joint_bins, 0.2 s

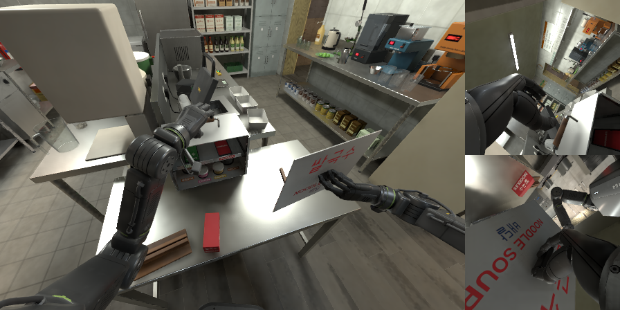R joints 8 78 -33 100 2 53 -29, 479 -286 261, 87 49 3, -49 87 0, 35, tips 12 20 104, 18 52 104, 2 82 105, -11 56 102, -23 58 92. L joints 27 15 -17 134 11 -69 -2, 540 102 395, 76 -7 -64, -56 44 -71, 45, tips 12 -11 105, 18 -68 105, 4 -68 105, -11 -69 102, -23 -71 92. Torso joints 757. Base. Camera 135 2 671, 72 4 -70, 5 -100 0

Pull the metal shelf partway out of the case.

128 128 128 128 128 128 128 61 128 128 128 128 128 128 128 128 128 128 128 128 128 128 128 123 123 106 112 80 121 172 142 128 128 128 128 128 128 128 128 128 128 128 128 128 128 128 128 128 128 128
